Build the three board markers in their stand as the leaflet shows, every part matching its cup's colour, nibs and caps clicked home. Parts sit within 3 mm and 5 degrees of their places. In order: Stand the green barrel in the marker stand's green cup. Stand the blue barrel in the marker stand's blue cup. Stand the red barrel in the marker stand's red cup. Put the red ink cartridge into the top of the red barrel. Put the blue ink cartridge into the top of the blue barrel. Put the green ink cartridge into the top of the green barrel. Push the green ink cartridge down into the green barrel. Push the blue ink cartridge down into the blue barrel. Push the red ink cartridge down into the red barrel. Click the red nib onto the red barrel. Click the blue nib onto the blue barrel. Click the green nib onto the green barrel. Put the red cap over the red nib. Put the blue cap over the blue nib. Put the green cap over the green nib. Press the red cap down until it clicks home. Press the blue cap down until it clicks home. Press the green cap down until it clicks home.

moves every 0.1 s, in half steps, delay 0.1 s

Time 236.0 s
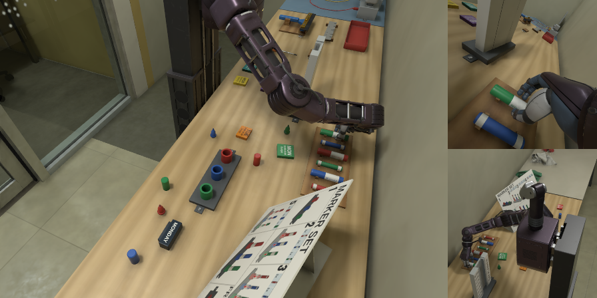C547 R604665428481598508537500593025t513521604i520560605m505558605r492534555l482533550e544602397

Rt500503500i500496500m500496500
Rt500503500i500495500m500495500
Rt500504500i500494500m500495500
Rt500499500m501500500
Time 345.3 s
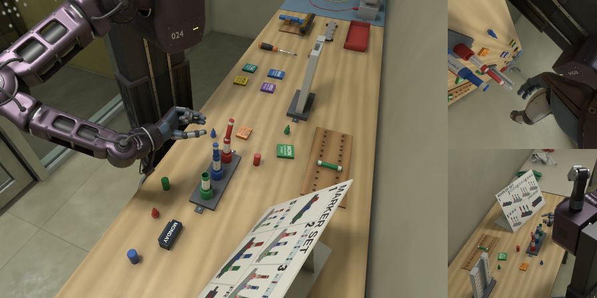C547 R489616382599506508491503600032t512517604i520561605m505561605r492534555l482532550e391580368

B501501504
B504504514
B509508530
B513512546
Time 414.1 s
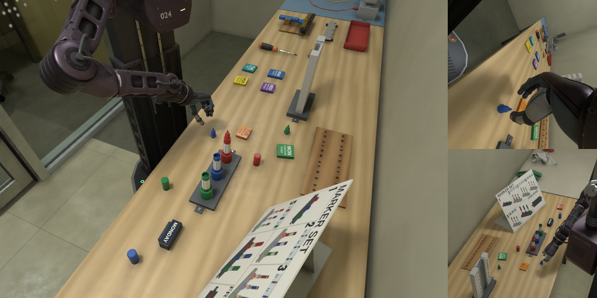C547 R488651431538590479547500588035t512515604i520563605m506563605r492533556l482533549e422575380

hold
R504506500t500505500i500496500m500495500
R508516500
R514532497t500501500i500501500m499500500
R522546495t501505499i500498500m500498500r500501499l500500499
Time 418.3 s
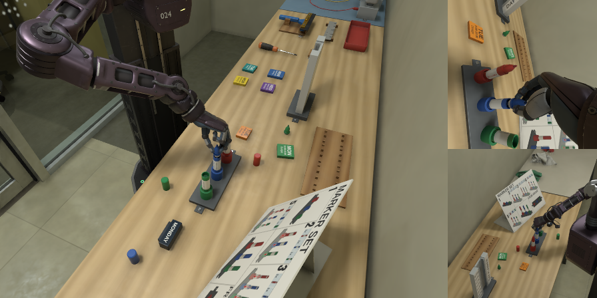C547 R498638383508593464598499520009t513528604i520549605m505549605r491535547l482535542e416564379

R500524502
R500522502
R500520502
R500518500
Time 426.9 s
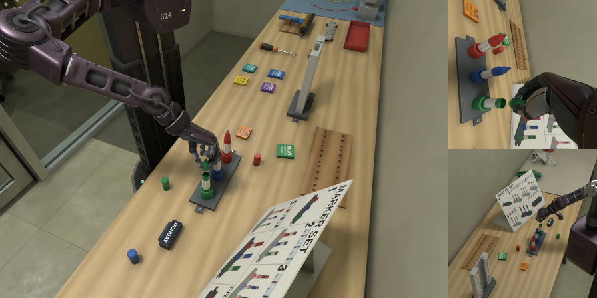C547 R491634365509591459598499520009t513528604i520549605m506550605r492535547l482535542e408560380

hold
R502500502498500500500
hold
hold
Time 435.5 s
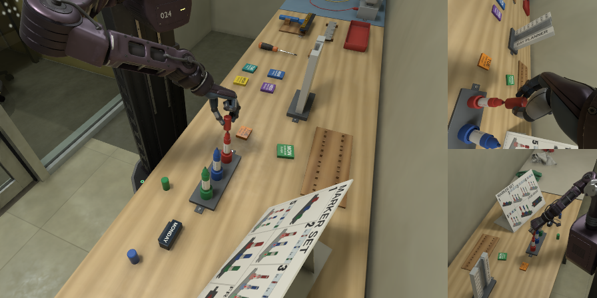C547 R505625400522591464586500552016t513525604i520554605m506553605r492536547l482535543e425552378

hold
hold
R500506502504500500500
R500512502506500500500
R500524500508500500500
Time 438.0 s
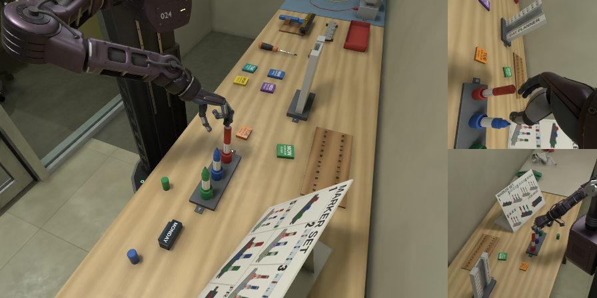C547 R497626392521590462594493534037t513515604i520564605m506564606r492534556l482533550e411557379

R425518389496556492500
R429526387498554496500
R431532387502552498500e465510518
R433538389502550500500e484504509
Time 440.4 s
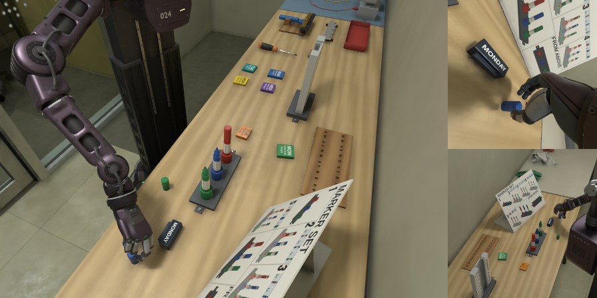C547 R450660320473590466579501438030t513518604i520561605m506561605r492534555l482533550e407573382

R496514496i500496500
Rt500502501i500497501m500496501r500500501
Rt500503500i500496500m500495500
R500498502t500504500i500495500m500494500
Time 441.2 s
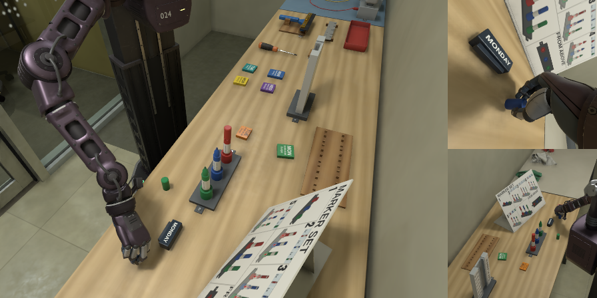C547 R449663319473590466579500438018t513521605i520551606m505553606r492534556l482533550e409576382

R500494502t501512497i499498498m500494498r500500498l500500499
R502486504t501511498i499499499m500495499r500500497l501500498
R509468514498494500500i500497499
R517450527494486500500t501510498m499494498r500500498l501500498
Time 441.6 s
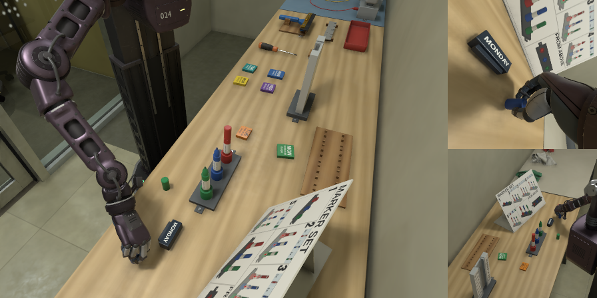C547 R450662319473590466579500438016t513523605i520552605m506552606r492534554l482533548e408576382

R532434553490472502500i499495498r500500498l500500498e456454504
R547426574488458505500t500510497r500500498l500500498e450454508
R560422589486450505500t500511497m500493497r500500498l500500498e452456510
R566422597486446505500t500513496i499495498r499500498
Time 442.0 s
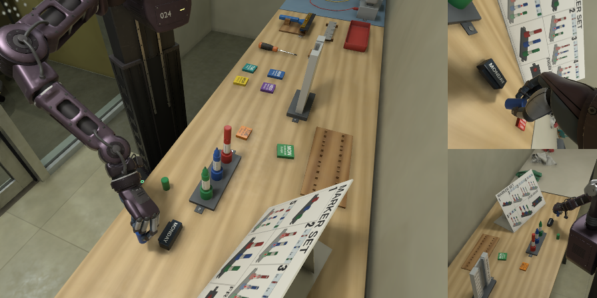C547 R457649329480587455590499456015t513523605i520551605m505552606r492534551l482533546e401568383

R568424599490448504500m500493497r499500498l500500498
R571428603494448506500r500500498l500501498
R575430603498452506500i499495499r500501498
R577434603500452506500
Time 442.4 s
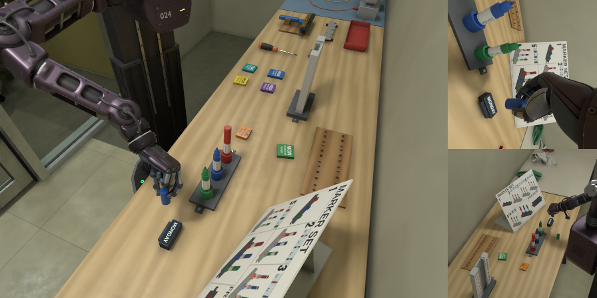C547 R470635348494583445599500489015t513524604i520551605m505552606r492534549l482534544e395562384

R580436601506456506500
R580442601510458506500
R582448600514460503500
R580458599518464501500
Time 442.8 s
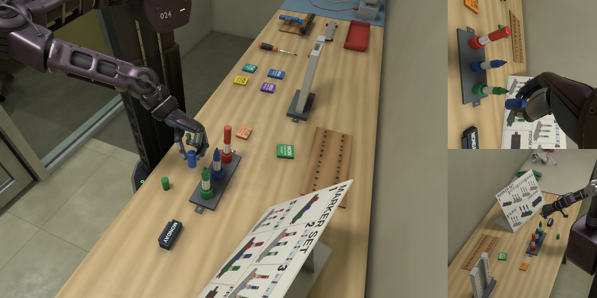C547 R485623367506586449598503518015t513524604i520551605m505552606r492535548l482534543e399555382

R568484583516470501500
R551510562514478501500
R530532537
R515536517504494500500
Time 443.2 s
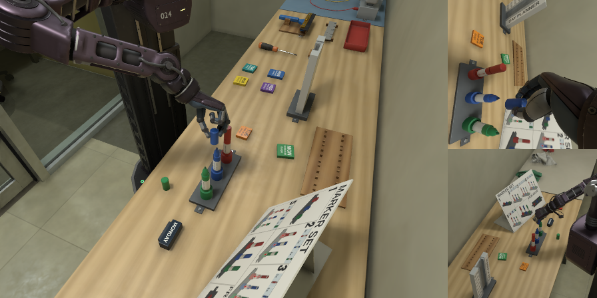C547 R498621382514590459593502536015t513524604i520551605m505552606r492535548l482534543e411551379

R502528506
hold
R500500502m500492496r500501499l500501499
hold
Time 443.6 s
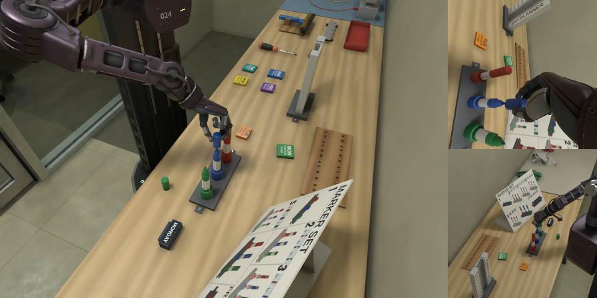C547 R498626383515591460593501537015t513524604i520551605m505552606r492535548l482534543e414554379

hold
R502506502502500500500
R502512502504500500500
R502524500506500500500
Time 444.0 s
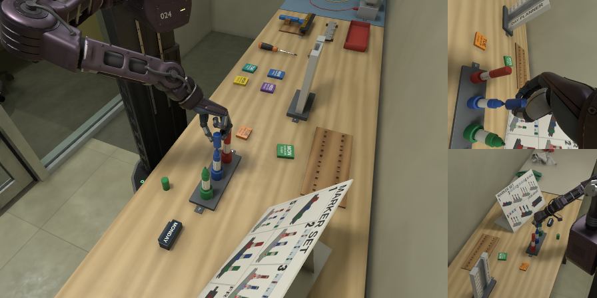C547 R499626383515591461593501537015t513524604i520551605m505552605r492535547l482535543e414554379

R500532500506500500500
R500536502
R500534504t500509498i500496499m500494498r500501500
R502524502t500503499i500499499m500498499r500501500
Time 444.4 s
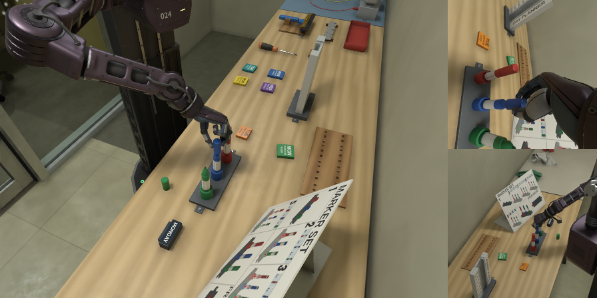C547 R499632383515592464593500537015t513524604i520551605m505552605r492535547l482535543e415557378

R502516502t500499500i500501500m500501500r500499500
Rt500497500i499504500m500503500r500499500
Rt500496500i500505500m500505500
Rt500490500i500512500m500513500r500499503l500499503
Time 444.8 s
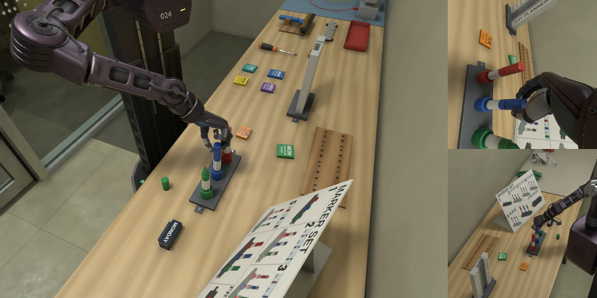C547 R499635383515592464593499537020t513521605i520553605m506554605r492535547l482535543e415560378

Rt500493500m500510500
Rt500496500i500507500r500499506l500499505
Rl500499503
R498494504
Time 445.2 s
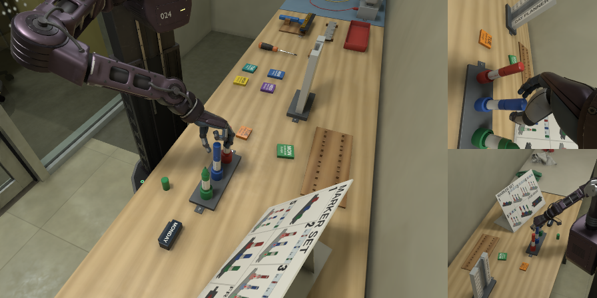C547 R499635383515592464593499537038t513514605i520564605m506564605r492534552l482534547e415560378

R498488506r500500502l500500501
R494474510r500500502l501500502
R487462515500502500500
R471458515500508498500
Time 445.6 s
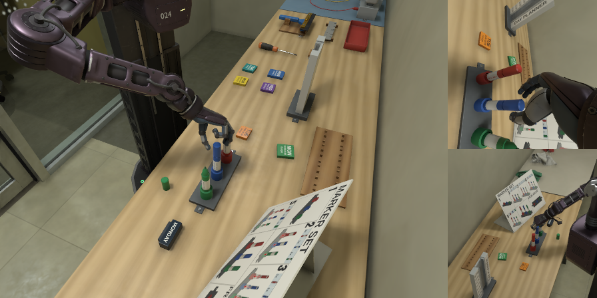C547 R498632384515592464593499537038t513514605i520564605m506565605r492534555l482533549e414559378

R448468512500516496500l500500501
R428492505498522494500
R412522496498526494500
R403550488496528496500
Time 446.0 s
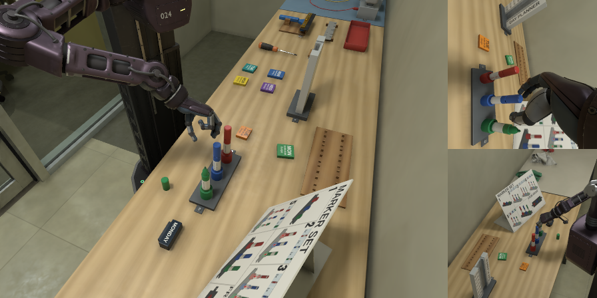C547 R487628385513591462596497527038t513514605i520564605m506565605r492534555l482533550e403559381

R405570484496526500500
R413578484496522504500
R423578485498520506500
R437566489498516506500
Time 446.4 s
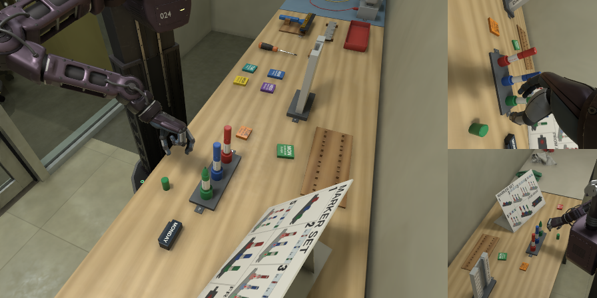C547 R469641382507590458599497510038t513514605i520564605m506565605r492534555l482533550e388565388

R454548492498512504500
R474528497
hold
hold
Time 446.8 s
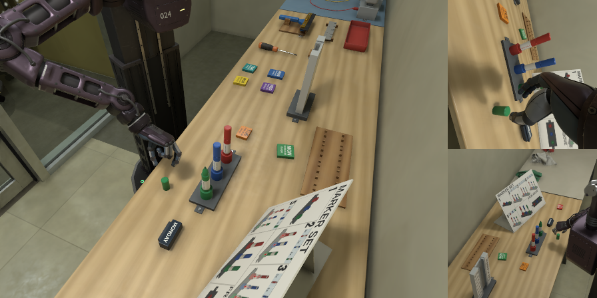C547 R461650380502590457600500504038t513514605i520564605m506565605r492534555l482533550e385568390

hold
R502510496t500501500m500499500e510498494
R500524492t500506499i500498500m500497499e514506493
R501540482t500503500i500497500m500497500
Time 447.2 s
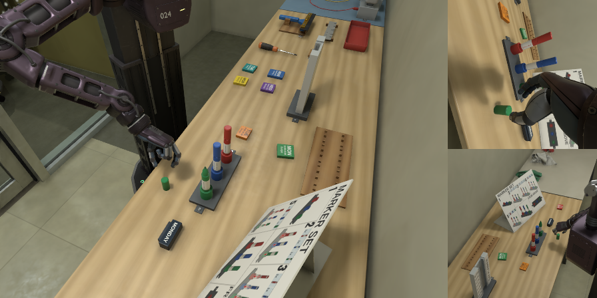C547 R460651379502590457600500503037t513514605i520564605m506564605r492534555l482533550e385568390

R501552480t500504500m500498500
R501550478t500499500i500500501m499500500
R501542482t500504499i500498499m500498499
R501528488t500504500i500495500m500495500
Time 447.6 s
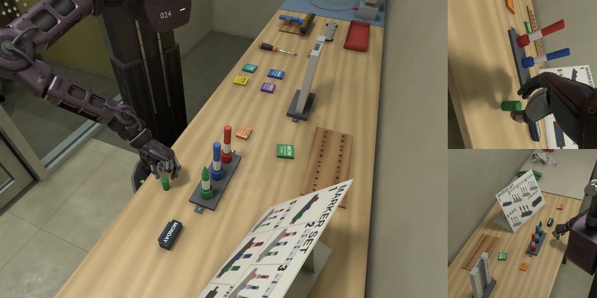C547 R460660375502590457600500504031t513518604i520562606m505562605r492534555l482533550e389572389

R500516494i500494499
R500506498i500496500m500496500
Rt500503500i500495500m500495500
R502500502t500504500m500495500
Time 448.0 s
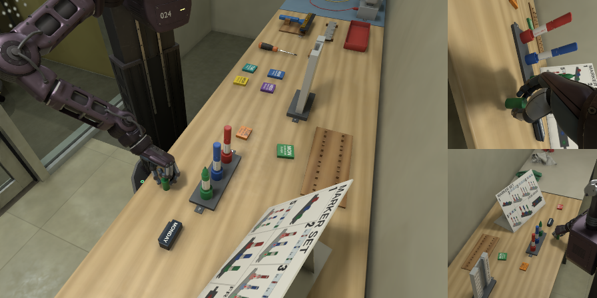C547 R460663374502590457600500503022t513522604i520556605m505557605r492534555l482533550e391575389

Ri500496500m500495500
Rt500499500m499500500
R502496502t500504499m500498499
R502492502t501510497i499497499m500497498r500500498l500500498
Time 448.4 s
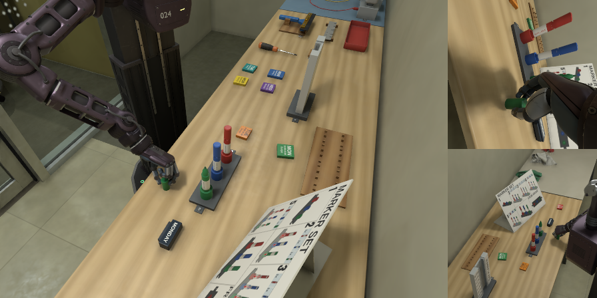C547 R460663374502590457600500504019t513522605i520553605m505554605r492534555l482533550e391575389

R504480500500502500500t501513497i499496499m500495498
R508464500t501512497r500500497l501500498
R518442499498506500500i499494498m500494498l501500498
R532420497498510498500r500500498
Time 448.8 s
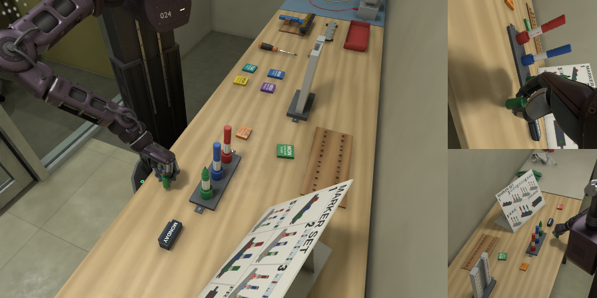C547 R461659374501590457600500503016t513525604i520553606m505553605r492534553l482533548e390573388

R546404494498514498500r500500498l500500498
R560396489500516498500r500500498l500500498e515464485
R567394487500516498500e533462479
R573398483502514500500r500500498l500500498
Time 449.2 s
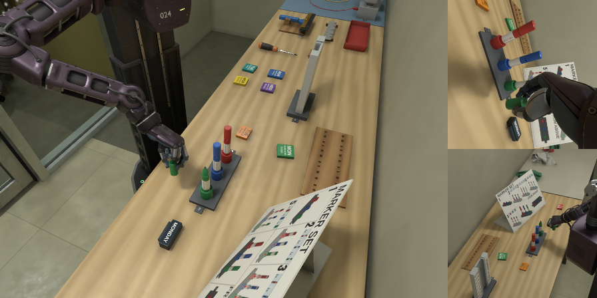C547 R470640372499590456600498493015t513525604i520553605m506553605r492534551l482533546e391566387

R577404479502512500500
R579416477502510502500
R571444479502508502500r499501499l500501499
R557476483502504502500
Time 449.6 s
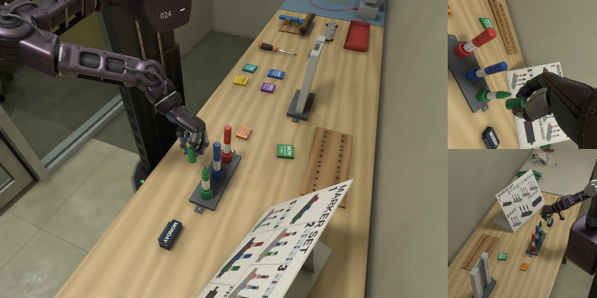C547 R485623368495591458599499485015t513525604i520553605m506553605r492533549l482533544e400559382

R538506488
R520524493
R506526500r500501499l500501499
R500516502
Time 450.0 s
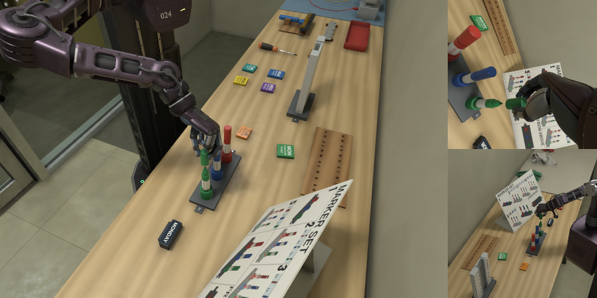C547 R491624365494591459599500484015t513525604i520553605m506553605r491534548l482534543e409559380

hold
hold
hold
R500502502504500500500
R500506502506502500500
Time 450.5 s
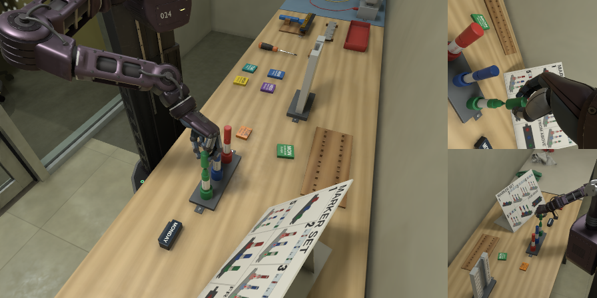C547 R491626365494591459599499484015t513525604i520553605m506553605r492535547l482535543e409560380

R500512500510502498500
R500518500512500497500
R500524498512500497500
R500528500508500498500
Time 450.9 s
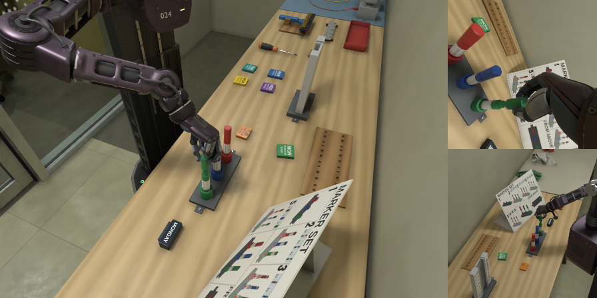C547 R491629365495594465599499484015t513525604i520553605m506553605r492535547l482535543e409561380

R500530502
R500528502502500500500t500508498i500496499m499496499r500501499
R500520502t500503500i500499500m500499500r500501500
R502512502t500499500i500501500m500501500r500499500
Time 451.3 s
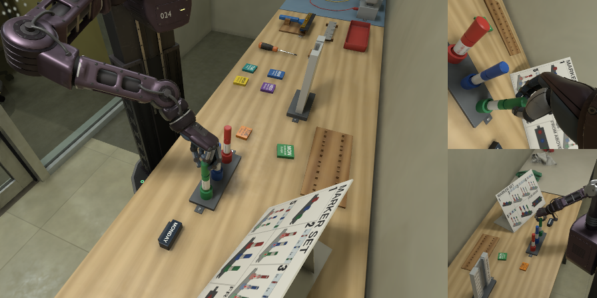C547 R491634365495595468599499483016t513525604i520553605m505553605r492536547l482535543e410563380

Rt500497500i500503500m501503500r500499500
Rt500495500i500505500m500505500
R500500502t500490500i500511500m500510500r500500503l500499503
Rt500493500i500508500r500499503
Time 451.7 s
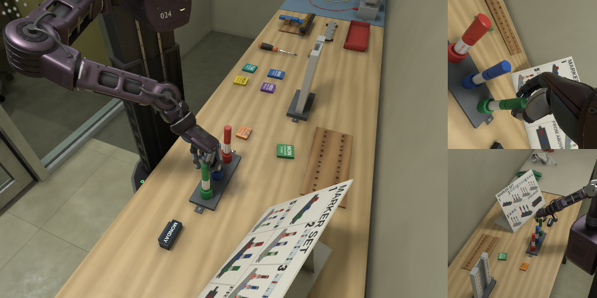C547 R491635365495595468599499483024t513520605i520557605m506557605r492535547l482535543e410564380

Rr500499506l500498505
Rl500499502
R500494504
R500486506r500500502l501500501
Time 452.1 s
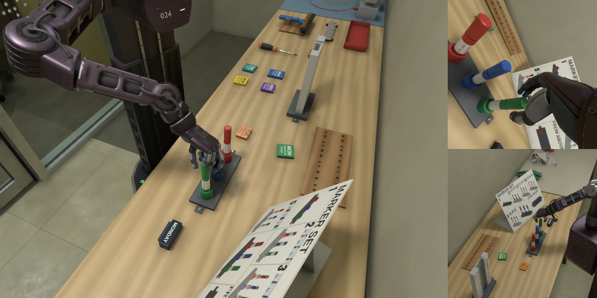C547 R491635365495595468599499483037t513515604i520564605m506564605r492534553l482533547e410564380

R501472512500498500500r500500502e492482500
R503458520502496502500e496470498
R503450534504490506500l500500501
R504454548509484512500l500500501
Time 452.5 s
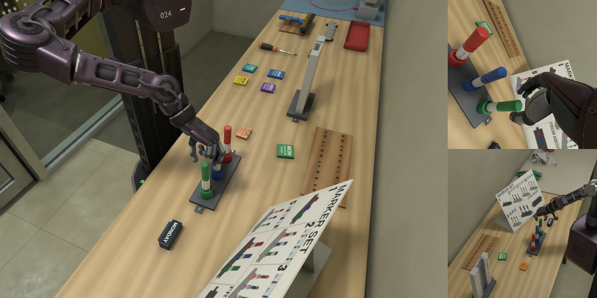C547 R491630368495595469599500485037t513514604i520564605m506564605r492534555l482533548e409561380

R507460560515476519500l500500502
R507470570519472525500
R513474573521470533500
R515478571522472539500
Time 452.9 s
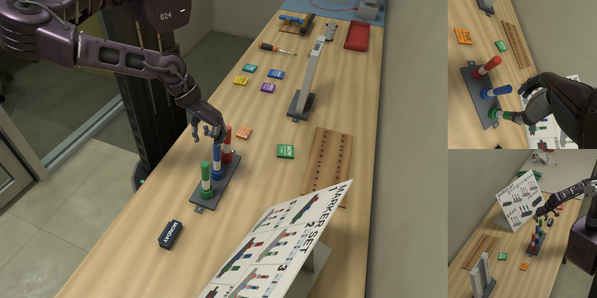C547 R492623379487596477599513502037t513514604i520564605m506564605r492534555l482533550e412554379

R521482565520476543500
R523488557518482543500
R520496543514488537500
R513504527509494528500
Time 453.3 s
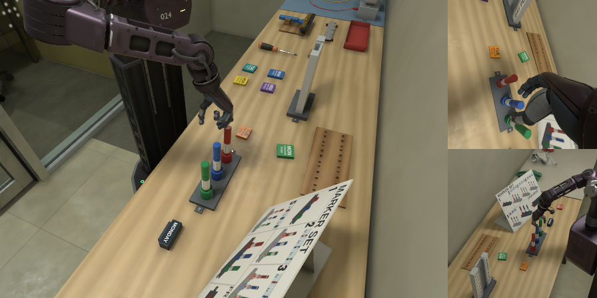C547 R495620391464592485590538519037t513514604i520564605m506564605r492534555l482533550e427547378

R507508516505498516500
R502506508502500506500
hold
hold
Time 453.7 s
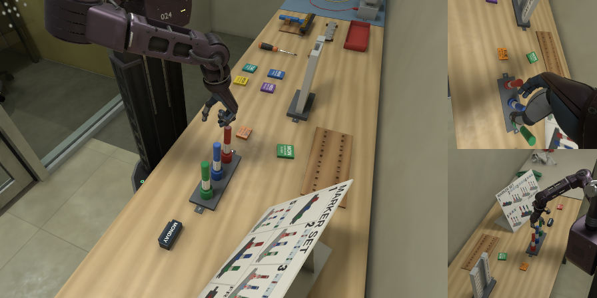C547 R496621394455589488586546522037t513514604i520564605m506564605r492534555l482533550e436547379

hold
Rt504502500i500504500
Rt524514498i501518499m500510502r500500504l500500501
Rt541532488i502538491m500533500r498508529l499500514
Rt540548474i502545482m499549491r495543545l494517533
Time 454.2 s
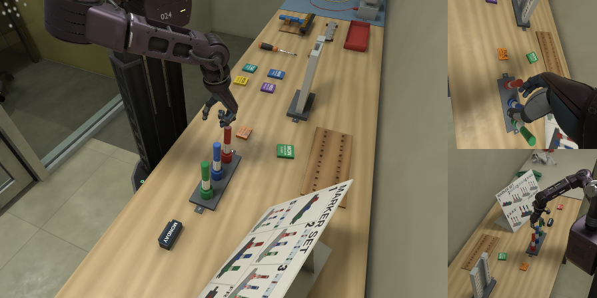C547 R496621394455589488586546522039t527521604i521575605m506570607r492533558l482533551e436547379

Rt518555463i501535480m498550480r493580526l486554530
Rt491547467i500520485m498533481r494575502l485566510
Rt486528479i500509491r499549482
Rt491511492i500503497m500503497r501514491l497520489
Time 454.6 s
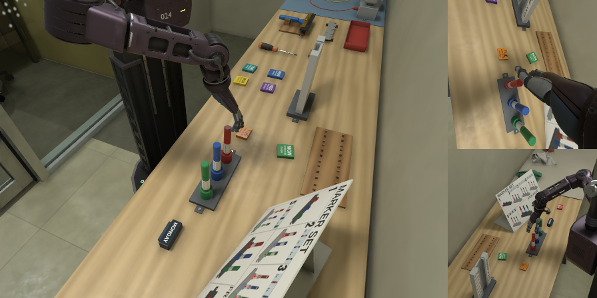C547 R496621394455589488586546522028t554581567i522617585m504626589r485610592l468589583e436547379

Rt498499503i501494506m500479514r501498502l499503497
Rt496490511i502488511m500432514r503456516l502481510
Rt488484515i502478516m501411481r505421495l510446505
Rt482483512m501432451r506424462l514435478
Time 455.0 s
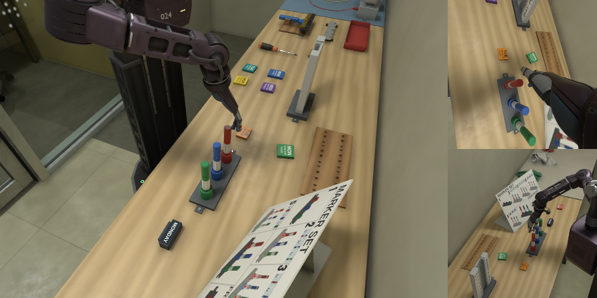C547 R496621394455589488586546522003t545581571i524611591m504582606r487592600l468588583e436547379

Rt484488506r502457451l510455460
Rt490495502i500493503r501490466l506484467
Rt496498500r501500490l503500484
Rt500498500m500500498r500501495l501501495
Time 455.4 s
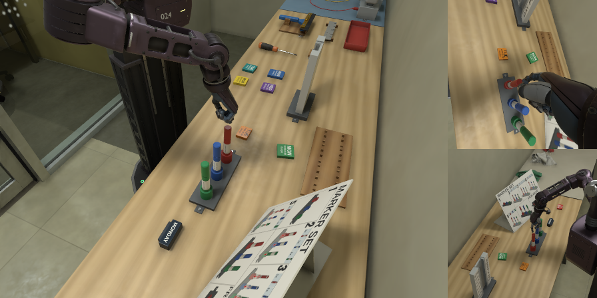C547 R496621394455589488586546522000t527567579i524594601m505534555r492531553l481531550e436547379

R500502504i500499501l500501497
R498510504
R498522504t500499501
R496530504
